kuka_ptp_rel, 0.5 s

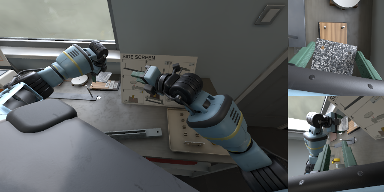R joints 81 1 -61 100 -129 47 69, 461 227 278, 23 92 -31, 36 -38 -85, 26. L joints 76 59 -46 80 -135 99 113, 528 576 114, 2 42 -91, 97 21 12, 89. Torso joints 429. Base. Head 29 49. Camera 171 37 556, 58 31 -75, 48 -88 0

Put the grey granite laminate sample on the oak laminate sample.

L: PTP_REL {A1 4.82, A2 -9.34, A3 -2.91, A4 -22.92, A5 -4.82, A6 0.52, A7 0.29}
L: GRIP(76.3)
